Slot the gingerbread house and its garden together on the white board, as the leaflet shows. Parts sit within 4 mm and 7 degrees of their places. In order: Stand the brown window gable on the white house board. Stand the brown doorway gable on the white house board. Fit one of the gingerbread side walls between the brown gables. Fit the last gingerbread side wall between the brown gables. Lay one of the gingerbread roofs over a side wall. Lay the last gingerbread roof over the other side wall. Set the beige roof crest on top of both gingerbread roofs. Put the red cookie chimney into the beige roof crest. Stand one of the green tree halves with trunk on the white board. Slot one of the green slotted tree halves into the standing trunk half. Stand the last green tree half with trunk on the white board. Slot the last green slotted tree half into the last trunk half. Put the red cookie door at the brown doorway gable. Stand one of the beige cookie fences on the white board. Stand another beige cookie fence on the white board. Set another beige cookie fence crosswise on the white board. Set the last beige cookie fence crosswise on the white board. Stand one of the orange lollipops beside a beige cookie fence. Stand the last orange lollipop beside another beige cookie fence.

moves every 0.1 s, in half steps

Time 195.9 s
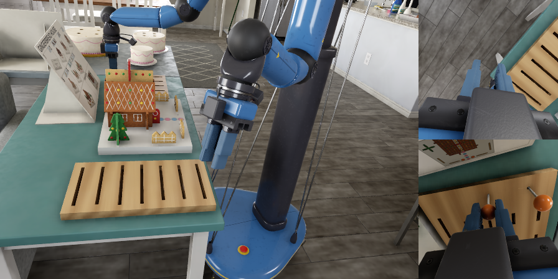C530 R416621583500600500481500598024e493545568 L518586374481594472438510577026e572557453

R500486500
R500472500
R502458499
R506450498500498500500
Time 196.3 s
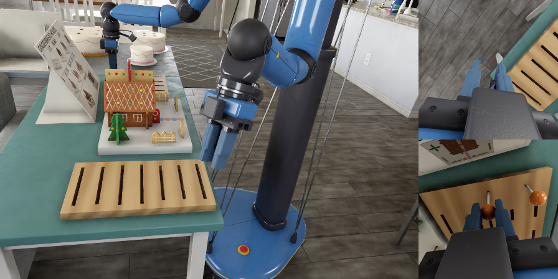C530 R416615583500600500481500598024e494546568 L518586374481594472438510577026e572557453

R519452484500488500500
R539458468500476500500
R558464451500468500500
R572470442499464498500
